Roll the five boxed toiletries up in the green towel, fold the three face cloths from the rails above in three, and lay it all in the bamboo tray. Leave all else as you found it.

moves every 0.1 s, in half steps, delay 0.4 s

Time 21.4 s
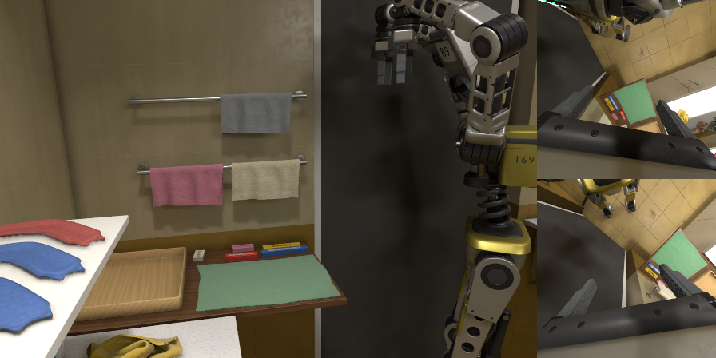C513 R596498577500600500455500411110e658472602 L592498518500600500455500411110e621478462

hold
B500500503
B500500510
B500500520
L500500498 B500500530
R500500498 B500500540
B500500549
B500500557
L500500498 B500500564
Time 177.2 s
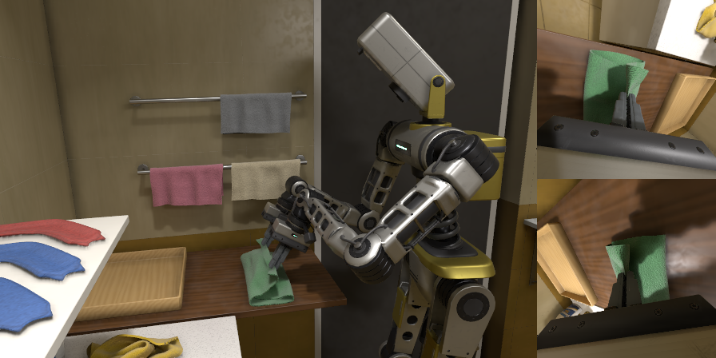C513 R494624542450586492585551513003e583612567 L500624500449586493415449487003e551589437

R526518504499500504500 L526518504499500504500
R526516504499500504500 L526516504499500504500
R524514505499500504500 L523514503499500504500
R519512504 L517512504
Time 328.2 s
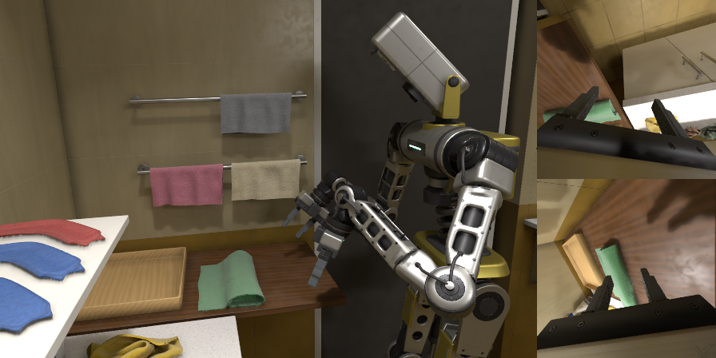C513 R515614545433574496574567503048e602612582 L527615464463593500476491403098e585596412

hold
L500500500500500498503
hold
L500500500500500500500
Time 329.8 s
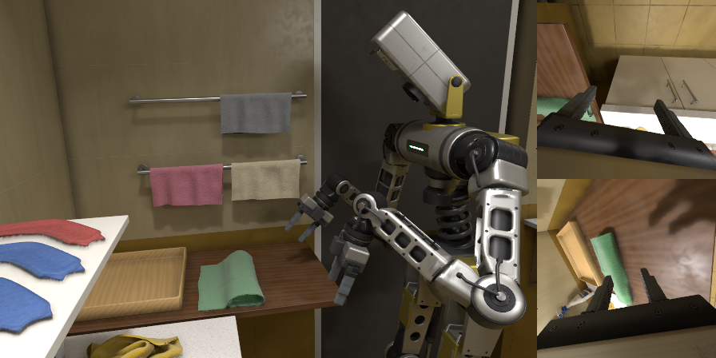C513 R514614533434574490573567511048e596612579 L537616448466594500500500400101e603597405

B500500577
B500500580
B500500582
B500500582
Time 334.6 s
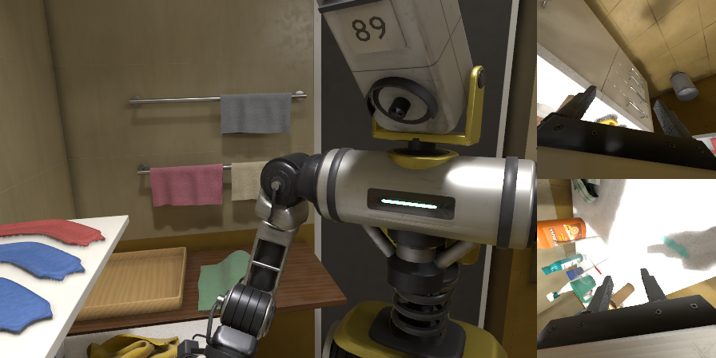C513 R470614336464574443539567563048e488612427 L549616297478594474576500435101e625597319

B500500462
B500500457
B500500452
L498500499 B500500448
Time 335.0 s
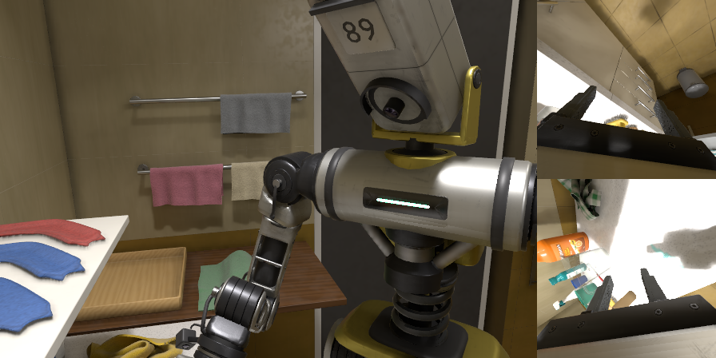C513 R464614344459574447545567559048e491612434 L539616299475594476569500428101e616597314

B500500444
R499500502 B500500440
B500500436
B500500433
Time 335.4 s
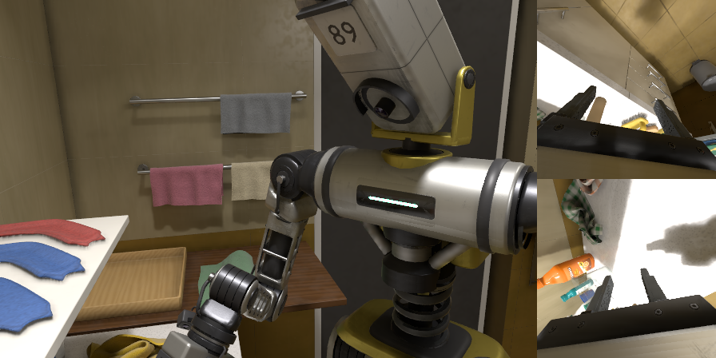C513 R457614359452574453553567552048e496612444 L525616303472594480559500419101e603597307

B500500430
B500500427
B500500424
L500500502 B500500422
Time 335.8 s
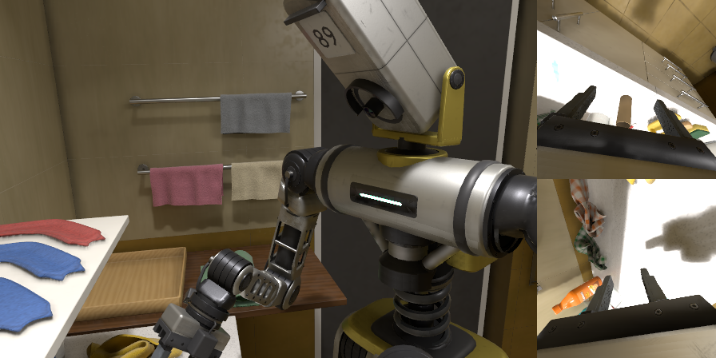C513 R451614377445574462561567543048e502612453 L509616311469594485545500411101e590597302

B500500419
B500500417
B500500416
B500500415
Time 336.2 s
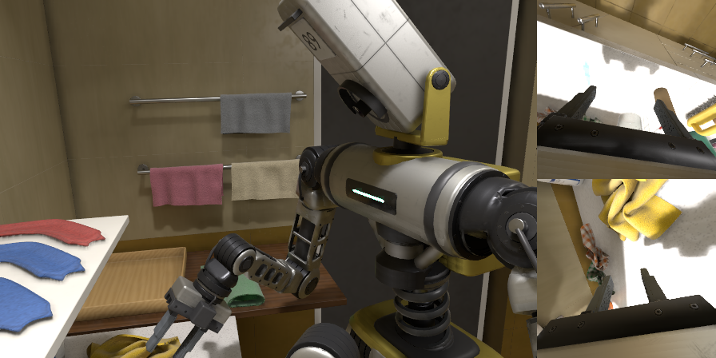C513 R448614402438574475569567528048e515612465 L490616325467594492524500403101e567597299

B500500413
B500500412
B500500412
B500500412
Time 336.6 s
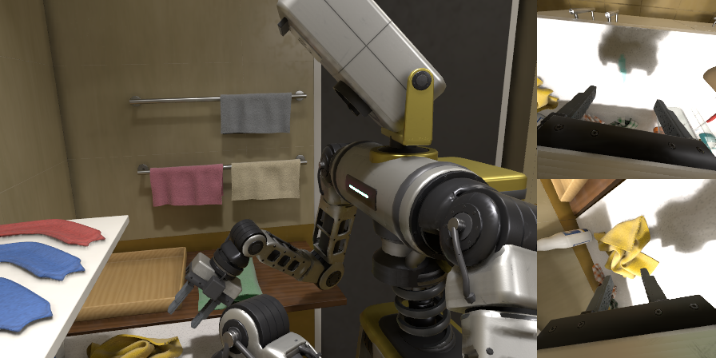C513 R451614430434574491573567510048e531612475 L473616345466594500499500400101e542597301

B500500412
B500500413
B500500413
B500500414
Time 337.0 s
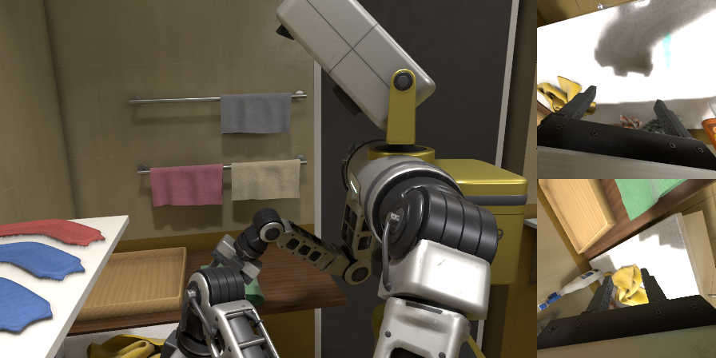C513 R464614461434574510573567488048e556612481 L460616374467594510470500405101e510597313

B500500415
B500500417
B500500419
B500500422
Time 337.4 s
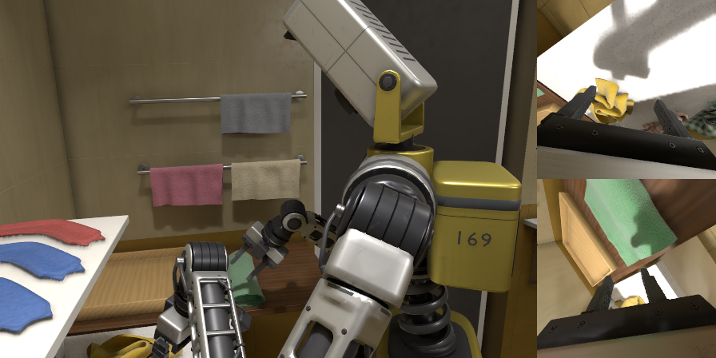C513 R480614482438574525569567472048e571612481 L456616398471594517449500414101e493597325

B500500424
B500500426
B500500429
B500500433
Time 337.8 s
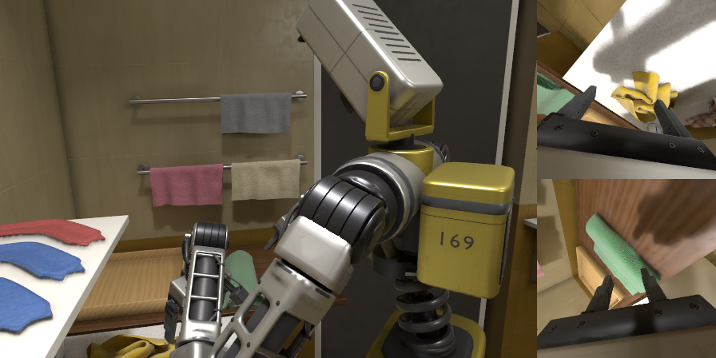C513 R502614500446574540560567456048e590612476 L458616424476594524430500429101e476597344

B500500436
B500500439
B500500443
L498500499 B500500448
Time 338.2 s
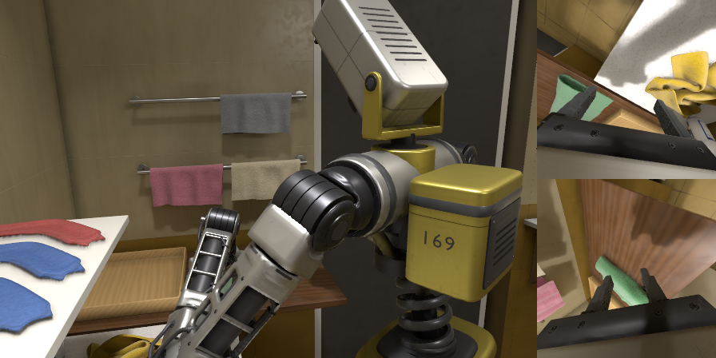C513 R524614511456574550549567444048e606612468 L465616446481594529416500446101e465597365

B500500452
B500500456
B500500461
R498500500 B500500465
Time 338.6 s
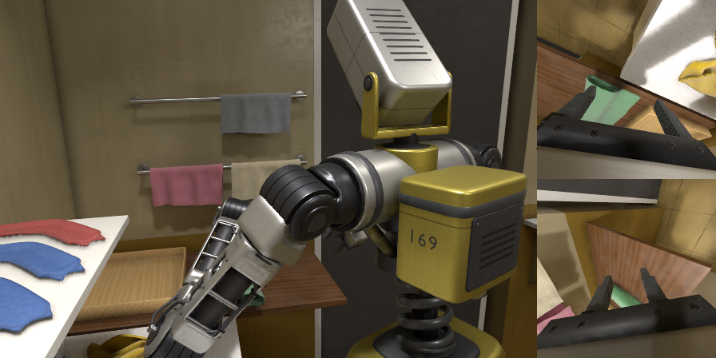C513 R544614516465574557538567436048e617612459 L474616462487594532408500461101e460597383

B500500470
B500500475
B500500480
B500500485
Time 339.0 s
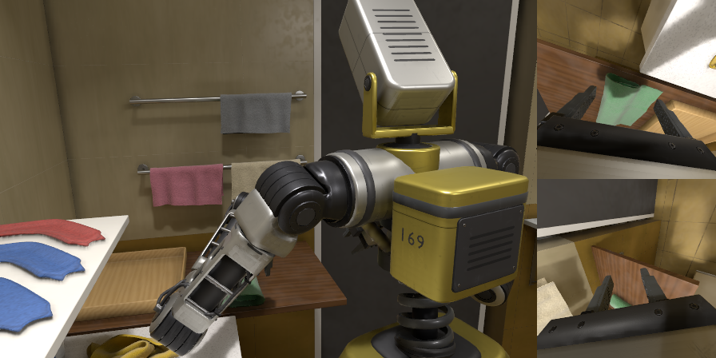C513 R560614517474574562529567432048e625612450 L483616474491594533403500474101e458597399

R498500500 L498500498 B500500490
hold
hold
hold
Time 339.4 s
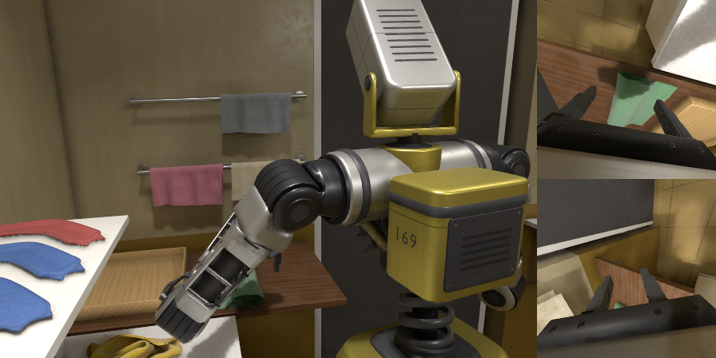C513 R566614517477574563525567430048e627612446 L488616479493594534402500480101e458597405

hold
B502500500
B510500500
B523500500
B537500500
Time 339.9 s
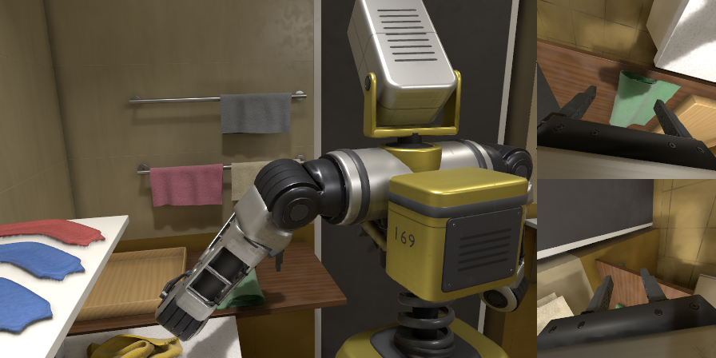C513 R567614517478574563524567430048e628612445 L488616479494594534402500481101e458597406

B549500500
B557500500
B561500500
B561500500
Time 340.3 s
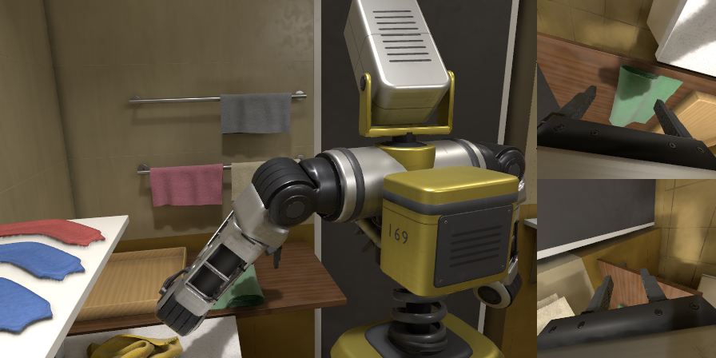C513 R565614525478574564524567430048e625612453 L485615487494594534402500481101e455597414

B557500500
B549500499
B538500499
B524500500
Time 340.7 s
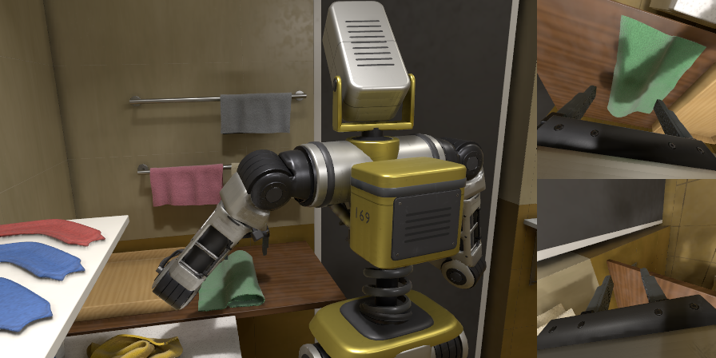C513 R557614546478574563524567430048e619612471 L478616508494594534402500481101e449597432

B510500501
hold
hold
hold
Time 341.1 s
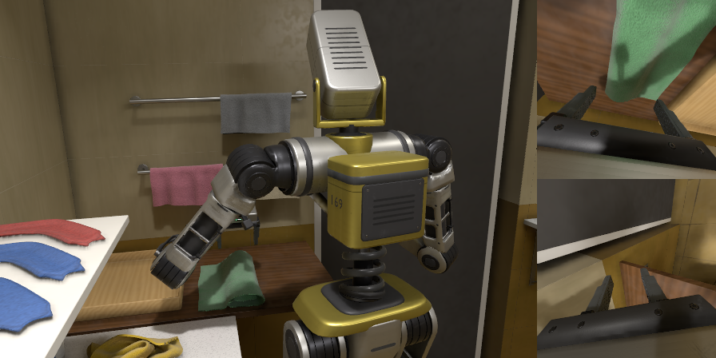C513 R550615566478574563524567430048e611612494 L471616528494594533402500481101e441597455

hold
hold
hold
L505502494494500499500
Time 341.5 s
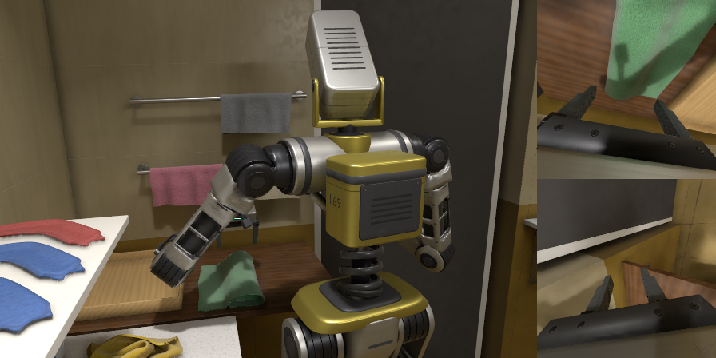C513 R550614565478574563524567430048e611612494 L471616527494594534402500481101e441597455

L507506487488500499505e491492509
L512516481484502497500e485484511
L510524475478502496504e483482510
L511534473474502496500e485484511
L511544473474502496500e485484509
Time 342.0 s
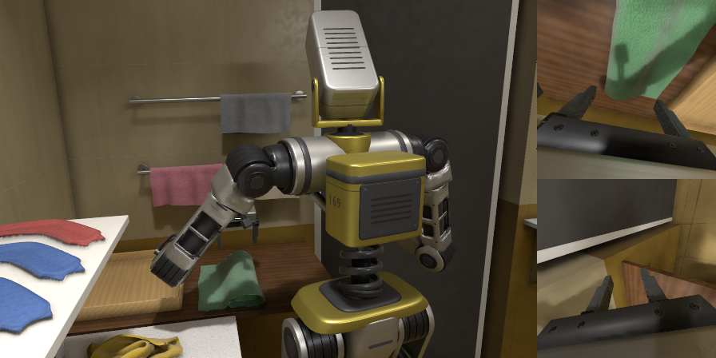C513 R550614566478574563524567430048e611612494 L471616527494594532402500481101e441597455

L508558475476500494500e484484501
L504568478480500496500e491492493
L501566486486500497500e501502492
L501558494492500497500
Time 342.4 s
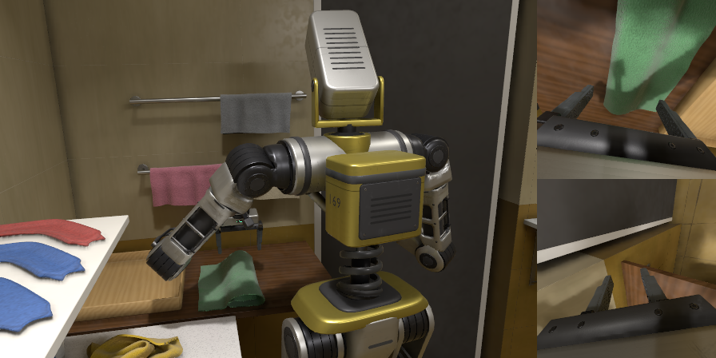C513 R550614566478574563524567430048e611612494 L474621522496598518402500483110e438594458

L500544500494500499500
L500530500
L502514500
L502506500
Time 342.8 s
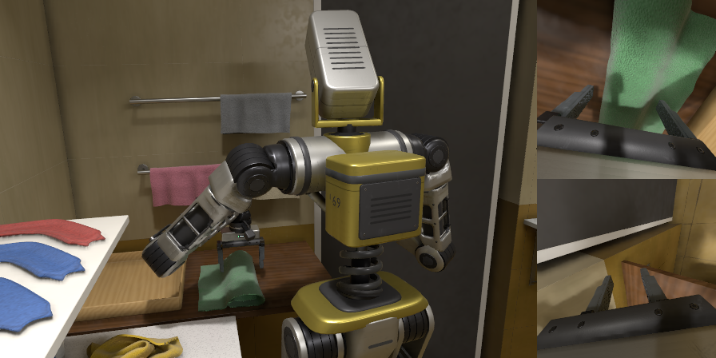C513 R550614566478574563524567430048e611612494 L475634518499600503401500483110e436592457

hold
hold
hold
hold
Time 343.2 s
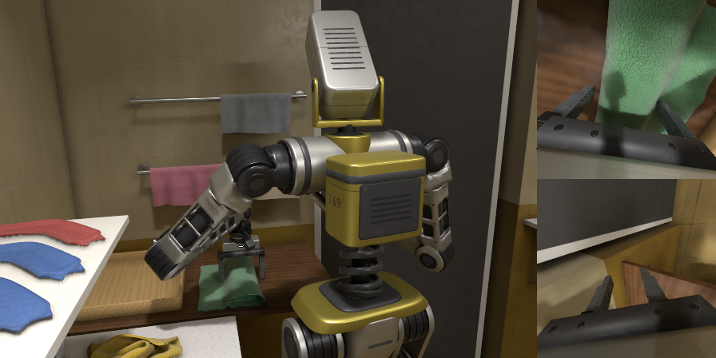C513 R550614566478574563524567430048e611612494 L475641518500600500401500483110e438594457

hold
L500498498
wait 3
L502500500500500500495
hold
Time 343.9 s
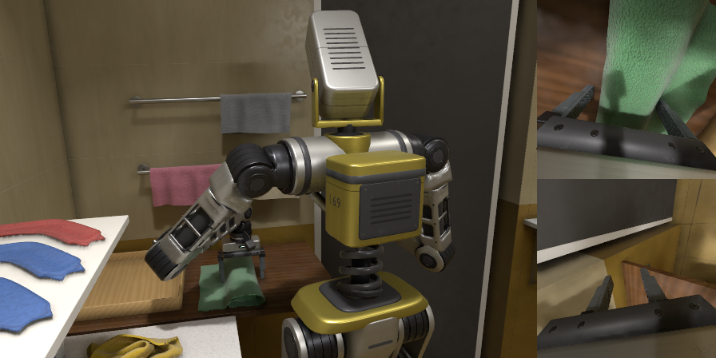C513 R550614566478574563524567430048e611612494 L475641518500600500401500483110e438594456

L504500500500500500495
hold
L504500502500500500495
hold
L504500500500500500495
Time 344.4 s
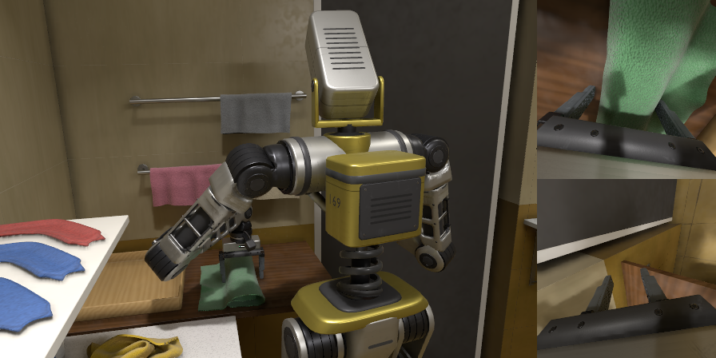C513 R550614566478574563524567430048e611612494 L475641518499600500401500483101e438594457

hold
L502500500500500498495
hold
L500500500500500500495
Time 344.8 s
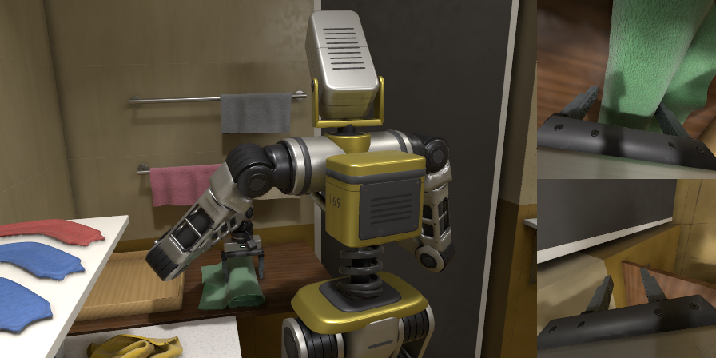C513 R550614566478574563524567430048e611612494 L476641518499600500401500483091e438594457

hold
L500500500500500500495
L500500500
L500500500500500500495
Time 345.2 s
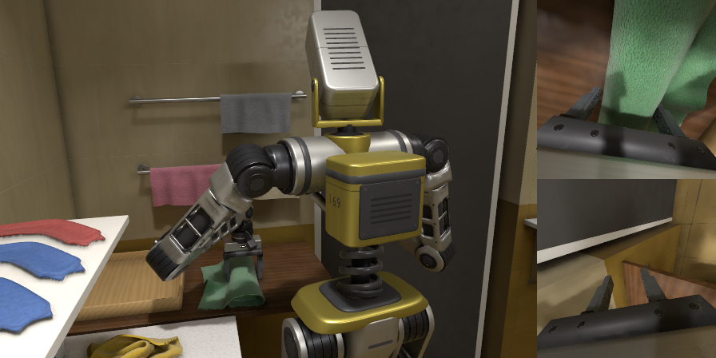C513 R550614566478574563524567430048e611612494 L476641518500600500401500483081e438594457

hold
L500500500500500500495
hold
L500500500500500500495
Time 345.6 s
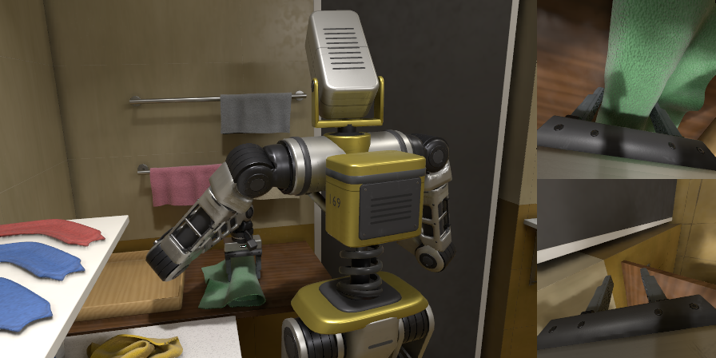C513 R550614566478574563524567430048e611612494 L476641518500600500401500483076e438594457

hold
L498500500500500500495
hold
L500500500500500500495
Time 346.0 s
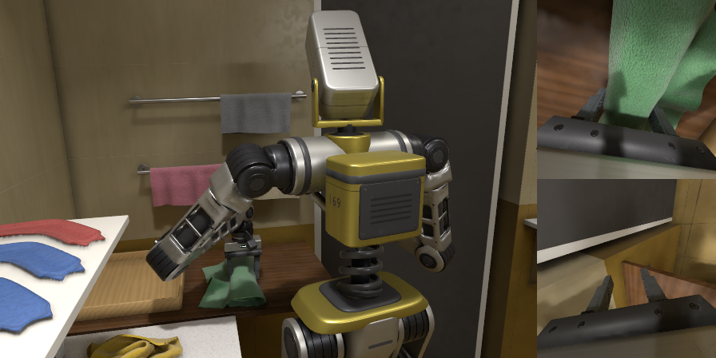C513 R550614566478574563524567430048e611612494 L476641518500600500401500483068e438594457

hold
hold
hold
hold
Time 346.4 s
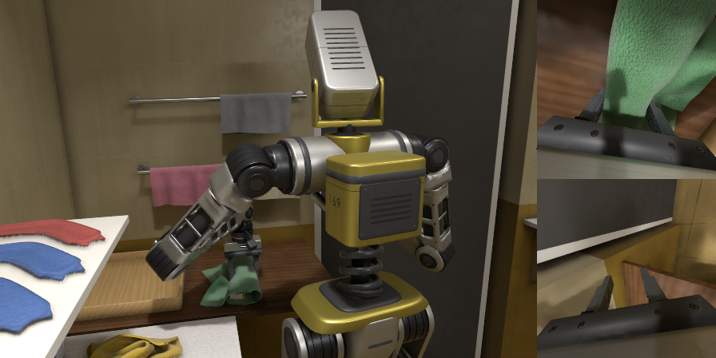C513 R550614566478574563524567430048e611612494 L476641518500600500401500483064e438594457

hold
L500500500500500500495
hold
L500500500500500500495
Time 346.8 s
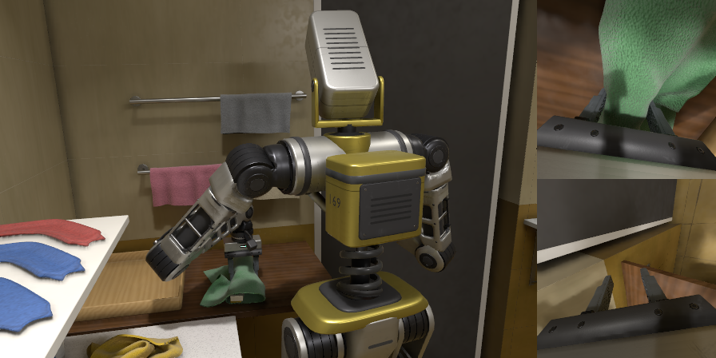C513 R550614566478574563524567430048e611612494 L476641518500600500401500483060e438594457

hold
L502500500500500500495
hold
L500500500500500500495
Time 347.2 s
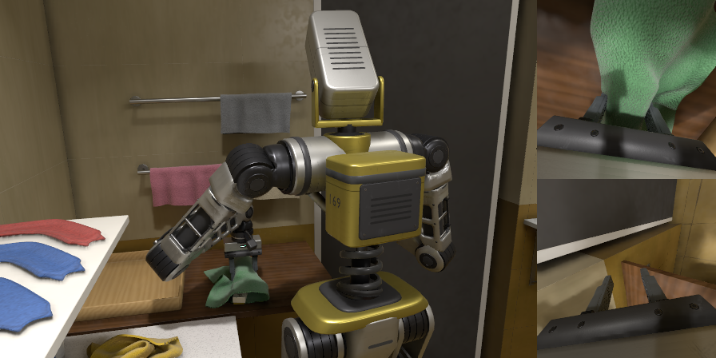C513 R550614566478574563524567430048e611612494 L476641518500600500401500483055e438594457

hold
L500500500500500500504
hold
hold
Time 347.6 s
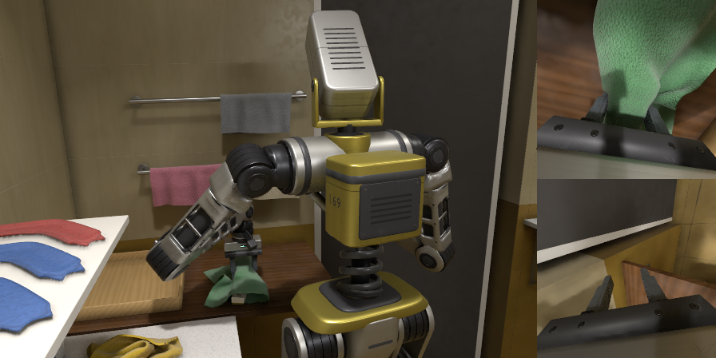C513 R550614566478574563524567430048e611612494 L476641518500600500401500483052e438594457

hold
L500502500500500500515
hold
hold
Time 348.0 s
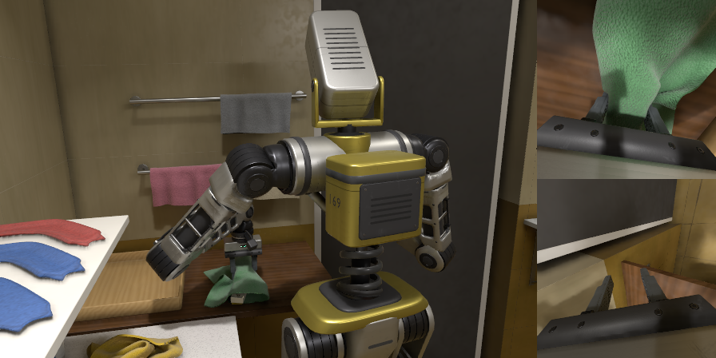C513 R550614566478574563524567430048e611612494 L476641518500600500401500483051e438594457

hold
hold
hold
hold
hold
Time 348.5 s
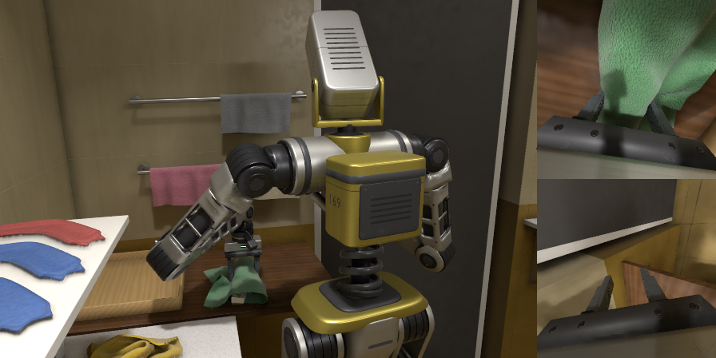C513 R550614566478574563524567430048e611612494 L476641518500600500401500483066e438594457

hold
hold
hold
hold
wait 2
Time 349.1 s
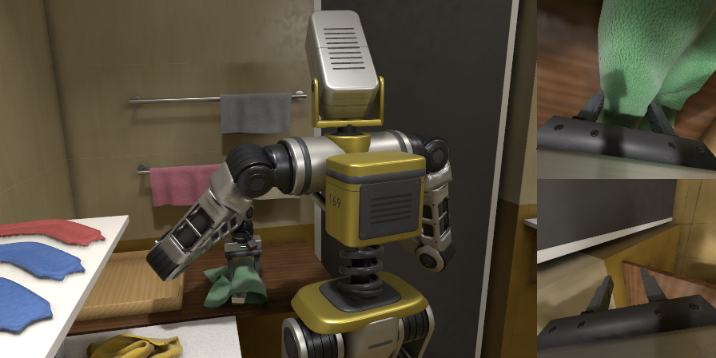C513 R550614566478574563524567430048e611612494 L476641518500600500401500483066e438594457

hold
hold
hold
hold
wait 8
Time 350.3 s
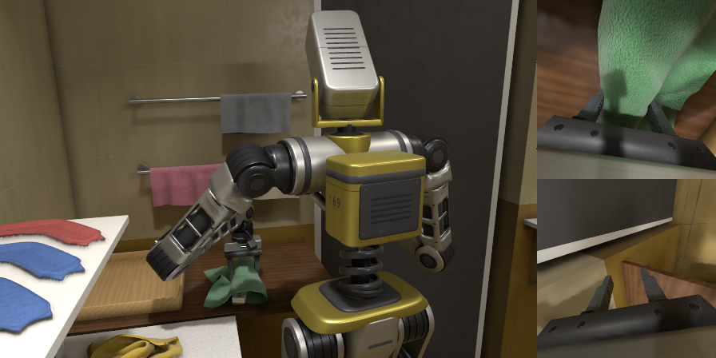C513 R550614566478574563524567430048e611612494 L476641518500600500401500483066e438594457

hold
hold
hold
hold
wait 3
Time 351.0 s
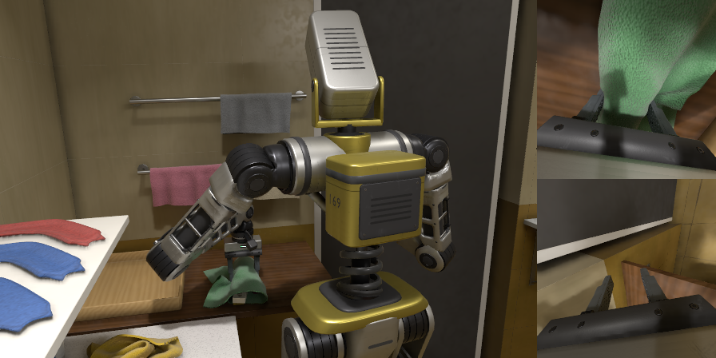C513 R550614566478574563524567430048e611612494 L476641518500600500401500483066e438594457

hold
hold
hold
hold
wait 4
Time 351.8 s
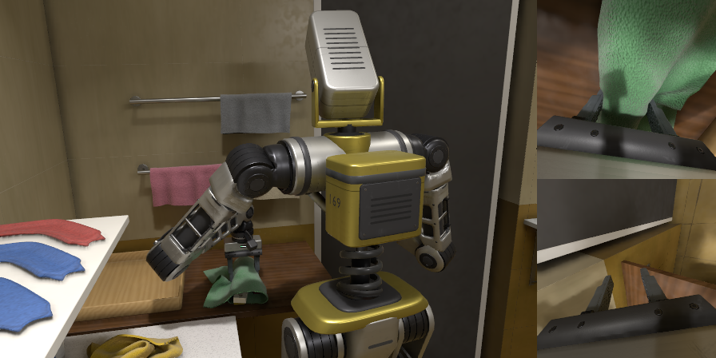C513 R550614566478574563524567430048e611612494 L476641518500600500401500483066e438594457

hold
hold
hold
hold
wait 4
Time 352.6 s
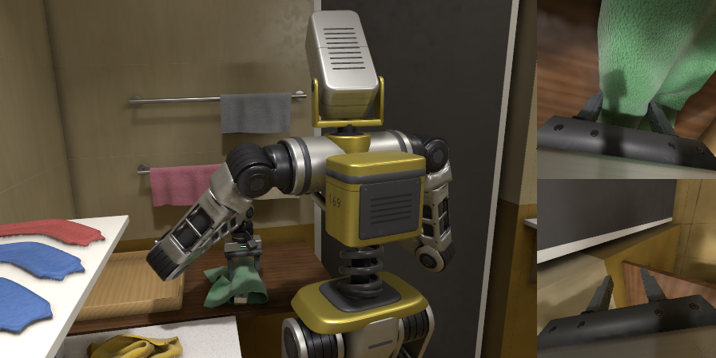C513 R550614566478574563524567430048e611612494 L476641518500600500401500483066e438594457

hold
L500498500500500500513
L500496500
L500490500500500500513
L500480500
L500466500502500500500
L500450498506500501500
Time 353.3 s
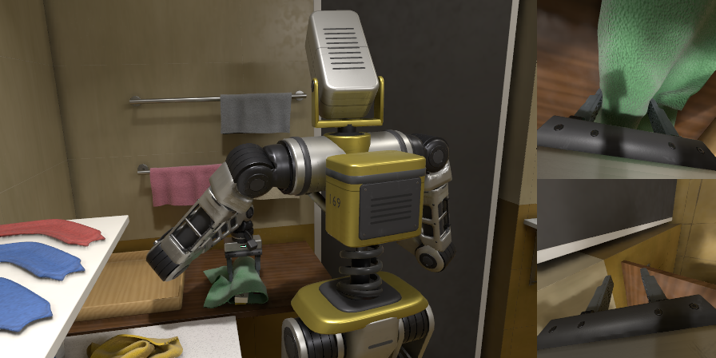C513 R550614566478574563524567430048e611612494 L476641518500600500401500483079e438594457

L500442498512500503500e482482500
L500442500516500503500e474472504
L500452500514500501500e476472504
L500464500510500501500e486482501
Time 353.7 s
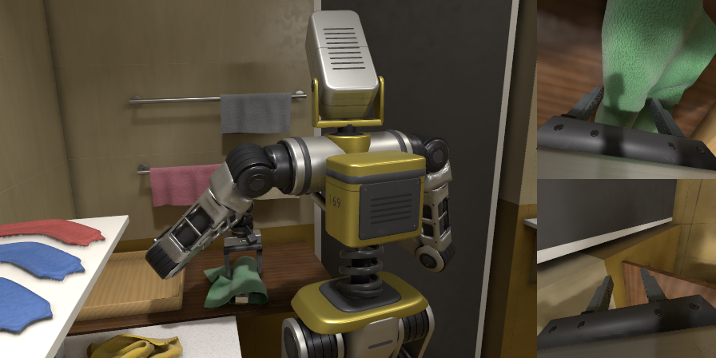C513 R550614566478574563524567430048e611612494 L476635518500600502401500483084e438594458

L500478502506500501500
L500490502
hold
L500500500
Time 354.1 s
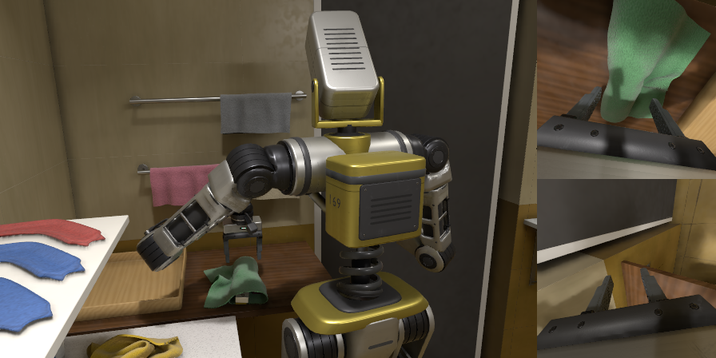C513 R550614566478574563524567430048e611612494 L476624518498599512401500483084e433589458

hold
B496500500
B485500500
B470500500
B456500500
B446500500
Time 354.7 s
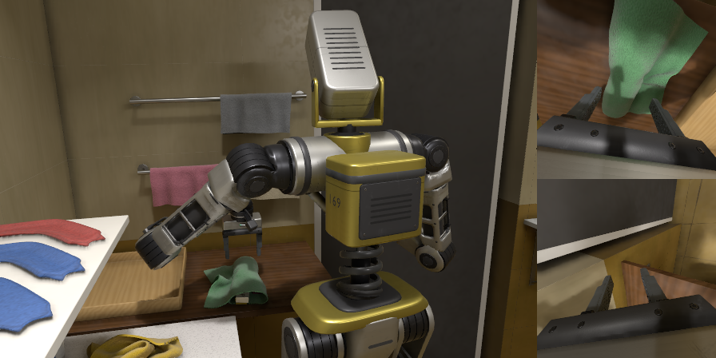C513 R550614566478574563524567430048e611612493 L476622518498599513401500483084e432588458

B442500500
B443500500
B449500500
B460500500
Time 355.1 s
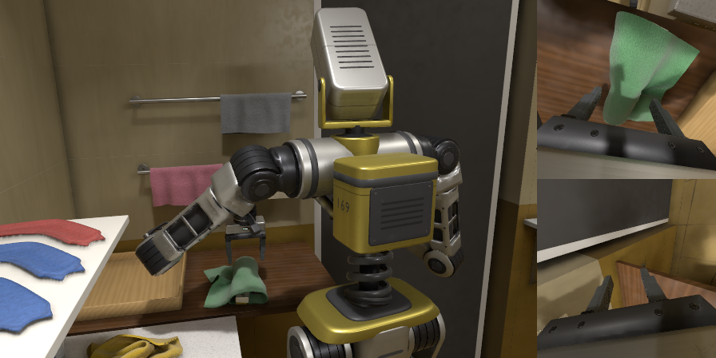C513 R555614552478574563524567430048e616612478 L481622505498599513401500483084e438588442

B474500500
hold
hold
hold
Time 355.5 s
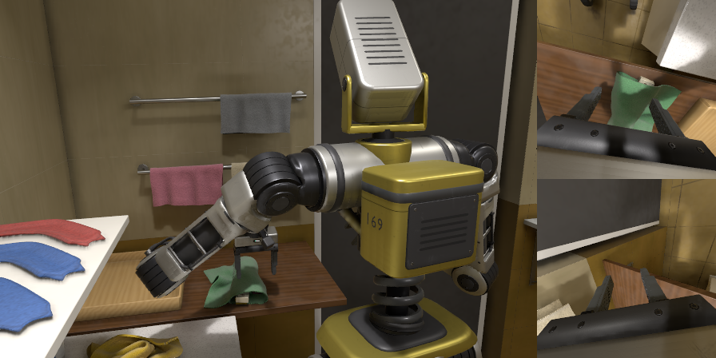C513 R562614532478574564524567430048e622612461 L488622484498599514401500483084e444588425

hold
hold
hold
hold
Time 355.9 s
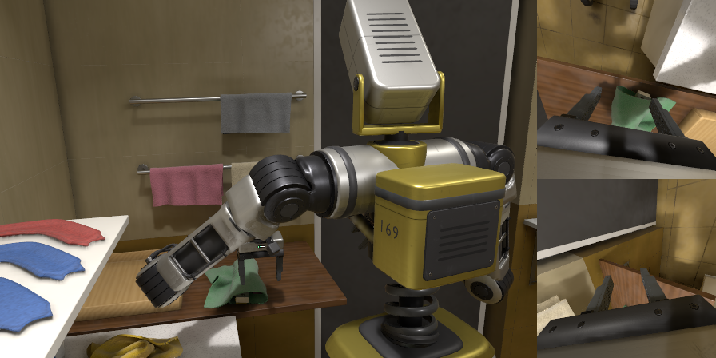C513 R564614526478574564524567430048e625612454 L490622478498599514401500483084e446588419

L498502498504496496503
L496506498509492493507
L492510495511488489500
L492512495515484485505
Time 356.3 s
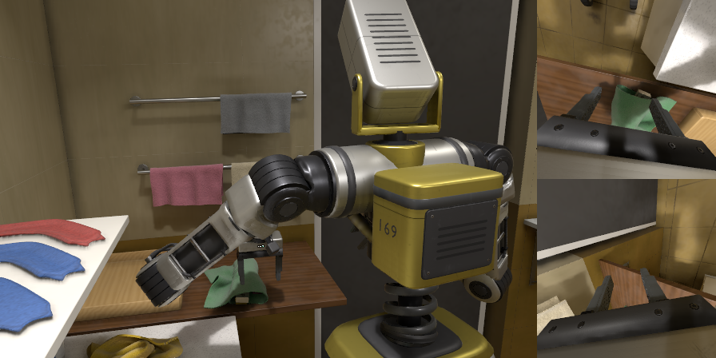C513 R564614526478574563524567430048e625612455 L490622479498599513401500483084e446588419

L491514493518482482500
L491512493520482480505
L490510495520480482500
L490510495520480482505
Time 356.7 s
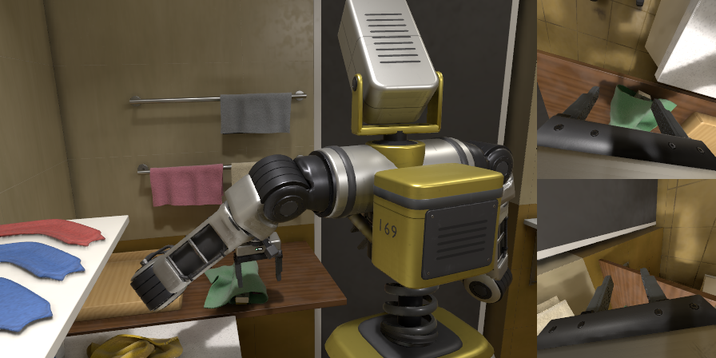C513 R564614526478574563524567430048e625612455 L489623478502598518403506478091e445587414

L490508497520480480500
L490506497520480480504
L490504497520480482500
L490504499520480482500
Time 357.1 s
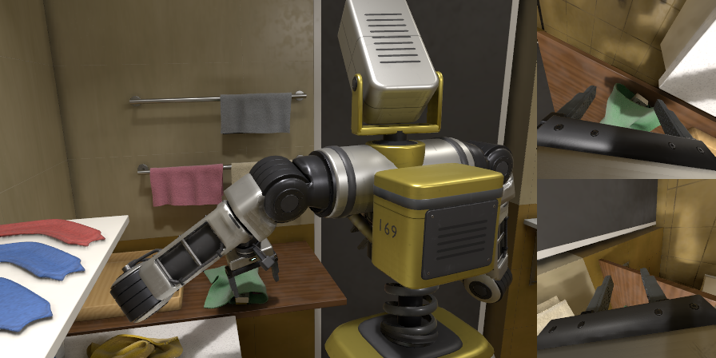C513 R564614526478574563524567430048e625612455 L487626477511594533409523466101e442583399

L490502499520482482500
L502500500500500500500
hold
hold
